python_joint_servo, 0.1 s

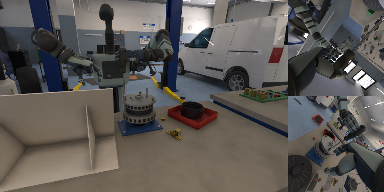R joints 135 35 43 77 8 -62 -83, 551 -139 242, 3 21 -98, 11 97 22, 53, tips 13 7 104, 20 72 105, 6 72 106, -8 34 55. L joints 138 21 19 92 -61 -11 -137, 565 -2 329, 77 -64 0, 64 77 0, 46, tips 12 -10 105, 18 -69 105, 4 -69 105, -10 -69 102. Torso joints 620. Base. Camera 1192 -116 384, -90 30 -33, 31 95 1
right.servo_j([2.355, 0.610, 0.746, 1.338, 0.147, -1.083, -1.454])
right.gripper.move(0.053)
right.move_thumb(0.013, 0.007, 0.104)
right.move_index(0.020, 0.072, 0.105)
right.move_middle(0.006, 0.072, 0.106)
right.move_ring(-0.008, 0.034, 0.055)
left.servo_j([2.413, 0.369, 0.324, 1.612, -1.067, -0.193, -2.390])
left.gripper.move(0.046)
left.move_thumb(0.012, -0.010, 0.105)
left.move_index(0.018, -0.069, 0.105)
left.move_middle(0.004, -0.069, 0.105)
left.move_ring(-0.010, -0.069, 0.102)
torso.move(0.620)
base.move(0.000, 0.000, 0.000)

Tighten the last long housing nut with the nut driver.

right.move_index(0.020, 0.073, 0.105)
right.move_middle(0.005, 0.072, 0.105)
right.move_ring(-0.009, 0.034, 0.055)
left.servo_j([2.519, 0.341, 0.293, 1.779, -0.955, 0.022, -2.437])
left.move_index(0.018, -0.068, 0.105)
left.move_ring(-0.011, -0.070, 0.102)
